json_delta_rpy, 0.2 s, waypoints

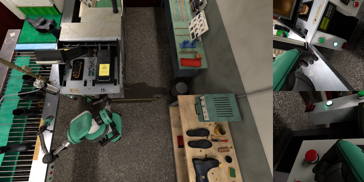R 562 -19 577, 46 -39 -80, 67 74 2, 0, tips 21 44 80, 17 48 124, 6 44 74, -10 40 66, -22 39 59. L 436 495 923, 32 28 -90, -68 74 -1, 96, tips 16 13 123, 21 -106 124, 4 -107 125, -13 -107 121, -28 -103 103. Base. Camera -168 -472 2448, 22 -15 -96, -53 -85 1

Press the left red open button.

{"right": {"position": {"x": -6.0, "y": -17.1, "z": 11.6}, "rotation": {"roll": -0.6, "pitch": 8.6, "yaw": -6.9}, "thumb": {"thumb_x": 0.8, "thumb_y": 0.1, "thumb_z": 0.0}, "index": {"index_x": -0.1, "index_y": -0.3, "index_z": 0.3}, "middle": {"middle_x": 0.0, "middle_y": 0.0, "middle_z": -0.1}, "ring": {"ring_x": 0.1, "ring_y": 0.1, "ring_z": 0.0}, "little": {"little_x": 0.1, "little_y": 0.2, "little_z": 0.6}}, "left": {"position": {"x": -0.1, "y": 0.0, "z": 0.2}, "thumb": {"thumb_x": 0.0, "thumb_y": 0.8, "thumb_z": 0.1}, "index": {"index_x": 0.0, "index_y": -0.1, "index_z": 0.0}, "middle": {"middle_x": -0.3, "middle_y": -0.5, "middle_z": 0.2}, "little": {"little_x": -0.2, "little_y": -1.5, "little_z": -0.4}}, "base": {"forward": -0.1, "left": 0.1, "turn_left": 0.0}}
